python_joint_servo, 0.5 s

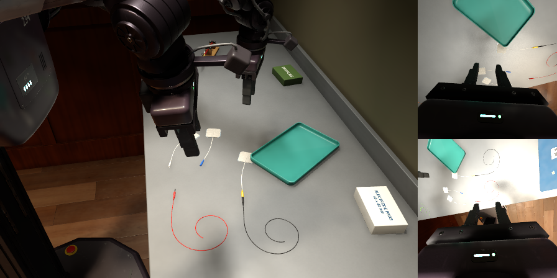R joints -27 129 48 112 -69 38 151, 465 -216 299, 15 23 -96, -1 -97 -24, 37. L joints 118 15 -127 73 -70 34 130, 585 129 158, 0 0 -100, -28 -96 0, 38. Torso joints 723. Camera 502 -642 636, -2 78 -63, 100 1 -2
right.servo_j([-0.467, 2.254, 0.845, 1.951, -1.210, 0.665, 2.637])
right.gripper.move(0.037)
left.servo_j([2.064, 0.257, -2.222, 1.281, -1.214, 0.596, 2.265])
left.gripper.move(0.038)
torso.move(0.723)

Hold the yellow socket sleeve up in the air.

right.servo_j([-0.428, 1.952, 0.889, 2.053, -1.042, 0.584, 2.718])
right.gripper.move(0.024)
left.servo_j([2.013, 0.143, -2.233, 1.259, -1.126, 0.592, 2.040])
left.gripper.move(0.024)
